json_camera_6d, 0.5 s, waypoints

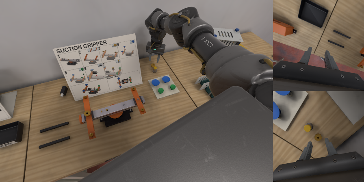R 118 -211 893, 0 56 83, -96 -24 16, 43. L -534 180 433, 0 56 83, 87 -41 27, 44. Base. Head -30 56. Camera 1538, 0 -56 -83
{"right": {"position": [0.118, -0.211, 0.893], "rotation": [-0.288, 0.793, -0.536, -0.958, -0.238, 0.162], "gripper": 0.043}, "left": {"position": [-0.534, 0.180, 0.433], "rotation": [-0.487, -0.724, 0.489, 0.873, -0.406, 0.269], "gripper": 0.044}, "base": [0.000, 0.000, 0.000], "head": [-0.527, 0.977]}

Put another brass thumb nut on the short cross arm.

{"right": {"position": [0.117, -0.185, 0.924], "rotation": [-0.288, 0.794, -0.536, -0.958, -0.239, 0.161], "gripper": 0.043}, "left": {"position": [-0.534, 0.180, 0.433], "rotation": [-0.487, -0.724, 0.489, 0.873, -0.406, 0.270], "gripper": 0.044}, "base": [0.000, 0.000, 0.000], "head": [-0.525, 0.976]}
